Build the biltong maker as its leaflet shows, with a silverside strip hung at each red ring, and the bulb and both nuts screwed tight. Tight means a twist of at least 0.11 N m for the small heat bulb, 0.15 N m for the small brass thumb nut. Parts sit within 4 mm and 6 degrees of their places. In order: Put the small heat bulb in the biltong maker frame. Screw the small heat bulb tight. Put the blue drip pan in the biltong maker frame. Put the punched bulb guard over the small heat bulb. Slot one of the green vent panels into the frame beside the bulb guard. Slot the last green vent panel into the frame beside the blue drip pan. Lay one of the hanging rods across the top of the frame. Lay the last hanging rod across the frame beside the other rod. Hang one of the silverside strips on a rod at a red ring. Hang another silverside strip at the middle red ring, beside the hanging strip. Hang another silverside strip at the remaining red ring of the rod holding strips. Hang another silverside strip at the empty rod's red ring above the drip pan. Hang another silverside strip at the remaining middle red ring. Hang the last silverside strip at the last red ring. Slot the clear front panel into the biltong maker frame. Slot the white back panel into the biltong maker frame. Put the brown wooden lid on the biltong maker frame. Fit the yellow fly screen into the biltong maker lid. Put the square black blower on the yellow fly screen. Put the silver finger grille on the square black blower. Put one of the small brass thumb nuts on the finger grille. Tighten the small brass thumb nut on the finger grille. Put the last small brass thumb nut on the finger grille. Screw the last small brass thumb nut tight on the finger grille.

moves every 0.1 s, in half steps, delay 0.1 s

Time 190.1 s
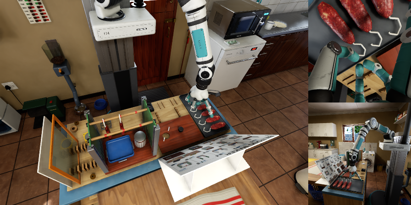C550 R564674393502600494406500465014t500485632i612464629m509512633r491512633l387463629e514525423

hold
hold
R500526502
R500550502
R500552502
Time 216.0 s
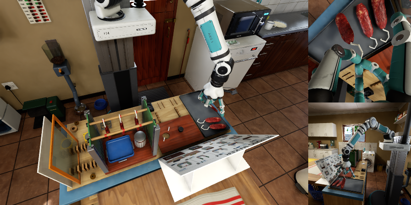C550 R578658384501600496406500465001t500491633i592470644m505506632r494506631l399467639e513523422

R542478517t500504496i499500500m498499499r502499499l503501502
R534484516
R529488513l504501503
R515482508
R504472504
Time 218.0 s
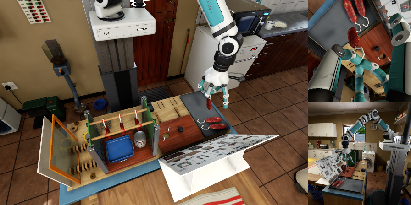C550 R564627372500600496406499465001t500492632i590471645m505507633r494507632l401468641e499500421

R419444451500500504500
R419442451
R421442451
R421442451498498502500
R421442451
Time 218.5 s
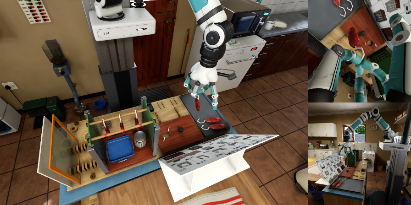C550 R543612358499600496406497465001t500492632i590471645m505507633r494507632l401468641e485489419

R421440453
R421438453500498502500
R421438453
R423438453500498502500
R421442453
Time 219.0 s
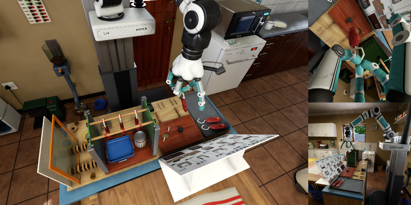C550 R522597345498600495407496463001t500492632i590471645m505507633r494507632l401468641e472482419

R417446450500498502500
R413452448t500503497i499500500r502497498l499500499
R413458448500498502500
R411466448
R409472448498500504500
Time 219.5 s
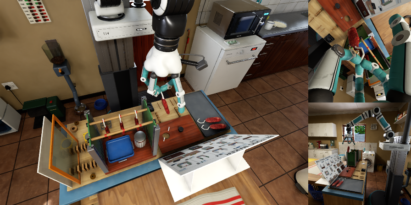C550 R500583331497600495408495462001t500492632i589471645m505507632r494507632l403469642e462479418

R405480447
R405484447
R405490447500500502500
R409492448
R419494455
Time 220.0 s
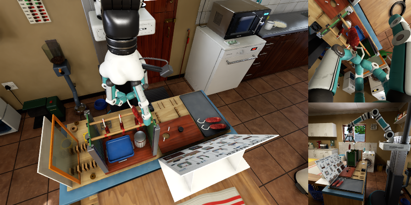C550 R476579316495600495408494462001t500492632i589471645m505507632r494507632l405469643e454481412

R432494464498500504500
R449494474
R466496482m500497498
R483496492
hold
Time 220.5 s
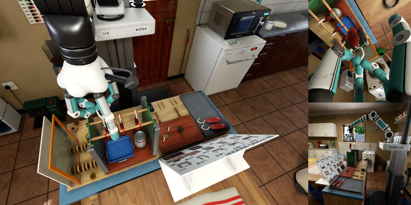C550 R460578307494600494408492462001t500492632i589471645m505507632r494507632l405469643e449484407

hold
hold
R498498502
hold
R496520502
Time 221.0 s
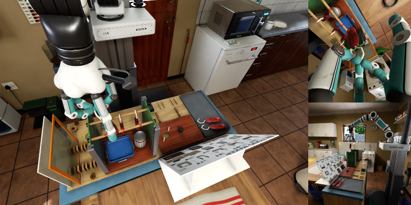C550 R460577306493600494408491462001t500491632i589471645m505507632r495506632l405469643e449484407

R496556504498500498500
R496586504498500496500
R498594504
R498590504
R500584504
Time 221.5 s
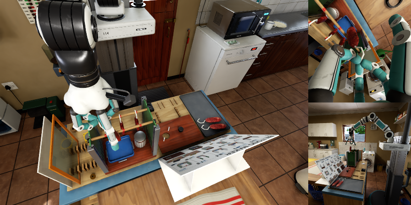C550 R459593306495600493408493462001t500491632i589471645m506507632r495506632l405469643e449488403

R500572504
R498558502
R498546502
R498544504
R497536512r501497498
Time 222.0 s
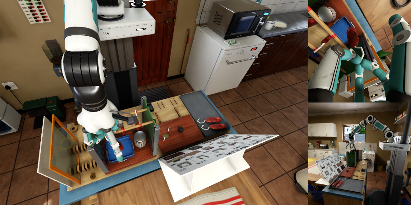C550 R459612306495600493408493462001t500491632i589471645m506507632r495506632l405469643e450495396

R491520525
R486508533
R486510531
R489514523
R493512509
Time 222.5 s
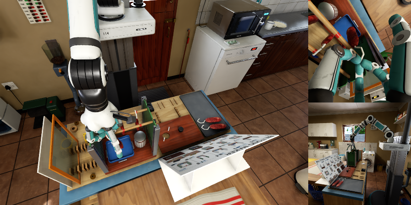C550 R457618312495600493408493462001t500491632i589471645m506507632r495506632l405469643e449494397

R496512504
R498510500
R500506502
hold
R498500504
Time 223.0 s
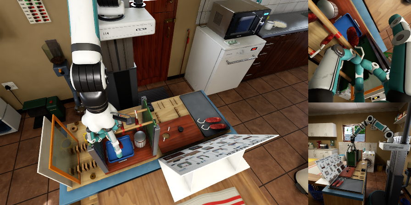C550 R456622313495600493408493462001t500491632i589471645m506507632r495506632l405469643e449495396

hold
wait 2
Rt500503498m500498499r500497498l496499498
Rt500501499m500499499r500499499l499500499
Rt500499500m500501500r500501500l501500500
Rr500501500
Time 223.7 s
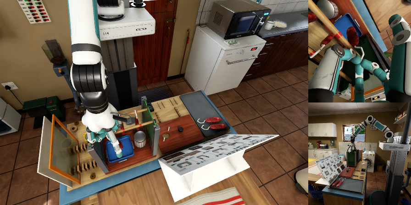C550 R456622313495600493408493462002t500491632i589471645m506507632r494506632l404469642e449495396

Rt500499500m501501500r499501500l503501502
Rt500498500i503499499m501502500r499502500l500500501
Rt500496500i504499498m502503500r498503500l499500500
Rt500496500i511496494m502504500r498504500l491497494
Rt500497500i513496492l487496490
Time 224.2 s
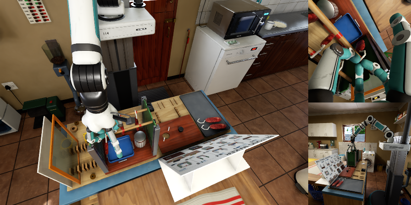C550 R456622313495600493408493462007t500488632i591471644m507509633r493509632l405469643e449495396

Ri513496492r499502501l490497492
Ri511496492
Ri509497493l490497491
R500496502i506498494
R500486502i504499496
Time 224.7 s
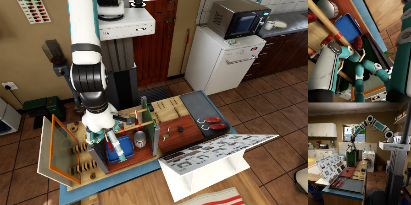C550 R456622313495600493408493462013t500485632i609465633m509512633r491512633l396467637e449495396

R498472502
R498454502l493498494
R498440502l494498494
R498436502l496498496
R498442502l497499497
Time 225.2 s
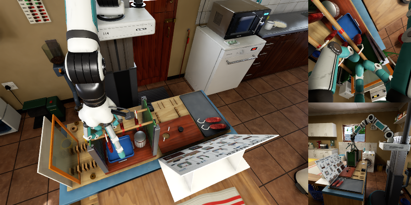C550 R456613313495600493408493462013t500485632i612464629m509512633r491512633l389464631e449491400

R500464502l497499497
R500486502
Rl498499498
hold
hold
